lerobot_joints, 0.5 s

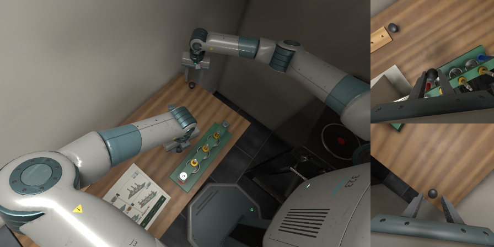R joints 63 32 -70 68 -113 86 85, 718 -290 70, 0 0 -100, 80 60 0, 59. L joints 96 18 -120 116 -98 62 -96, 481 41 137, 0 -1 -100, -26 -97 0, 36. Torso joints 894. Base. Camera 333 211 876, 26 -33 -91, -70 -72 6
{"right_j1.pos": 63.3, "right_j2.pos": 32.2, "right_j3.pos": -70.2, "right_j4.pos": 67.5, "right_j5.pos": -112.8, "right_j6.pos": 85.8, "right_j7.pos": 85.1, "right_grip.pos": 46, "left_j1.pos": 95.9, "left_j2.pos": 17.5, "left_j3.pos": -119.5, "left_j4.pos": 115.7, "left_j5.pos": -97.8, "left_j6.pos": 62.4, "left_j7.pos": -96.2, "left_grip.pos": 28, "t1.pos": 894.4, "forward.pos": 0.0, "left.pos": 0.0, "turn_left.pos": 0.0}

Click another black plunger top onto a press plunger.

{"right_j1.pos": 63.3, "right_j2.pos": 32.1, "right_j3.pos": -70.2, "right_j4.pos": 67.5, "right_j5.pos": -112.8, "right_j6.pos": 85.8, "right_j7.pos": 85.1, "right_grip.pos": 46, "left_j1.pos": 102.7, "left_j2.pos": 16.3, "left_j3.pos": -114.5, "left_j4.pos": 130.0, "left_j5.pos": -94.0, "left_j6.pos": 66.1, "left_j7.pos": -83.0, "left_grip.pos": 20, "t1.pos": 893.8, "forward.pos": 0.0, "left.pos": 0.0, "turn_left.pos": 0.0}
